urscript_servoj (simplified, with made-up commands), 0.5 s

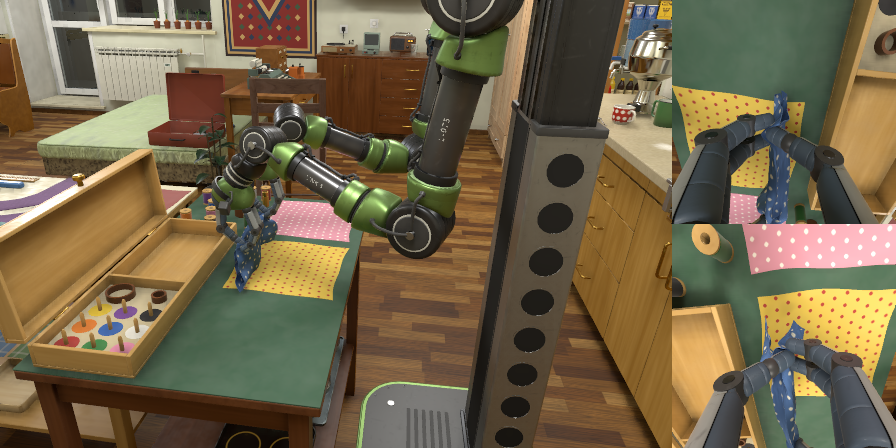R joints -20 0 113 -13 -75 -160, 500 -94 872, 0 0 -100, -100 1 0, 0, tips 0 2 139, 12 10 145, -12 11 145. L joints -20 2 110 -13 -75 -161, 510 88 872, 0 0 -100, 100 -1 0, 0, tips 0 -10 139, 12 -18 145, -12 -19 145. Torso joints 632. Base. Camera 177 1028 1371, 11 -90 -42, -99 -13 1
right: servoj([-0.3496, 0.0022, 1.9643, -0.2346, -1.3024, -2.7957])
right: rq_move(255)
right: set_thumb([0.000, 0.002, 0.139])
right: set_index([0.012, 0.010, 0.145])
right: set_middle([-0.012, 0.011, 0.145])
left: servoj([-0.3540, 0.0364, 1.9270, -0.2270, -1.3042, -2.8144])
left: rq_move(255)
left: set_thumb([0.000, -0.010, 0.139])
left: set_index([0.012, -0.018, 0.145])
left: set_middle([-0.012, -0.019, 0.145])
set_torso([0.632])
set_base([0.000, 0.000, 0.0000])

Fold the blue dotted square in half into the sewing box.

right: servoj([-0.3073, 0.1314, 1.8078, -0.2094, -1.2674, -2.8294])
right: set_thumb([0.000, 0.018, 0.129])
right: set_index([0.012, -0.009, 0.135])
right: set_middle([-0.012, -0.007, 0.135])
left: servoj([-0.3091, 0.1593, 1.7715, -0.2003, -1.2637, -2.8501])
left: set_thumb([0.000, -0.027, 0.127])
left: set_index([0.012, 0.000, 0.138])
left: set_middle([-0.012, 0.001, 0.137])
set_base([0.000, 0.000, -0.0002])
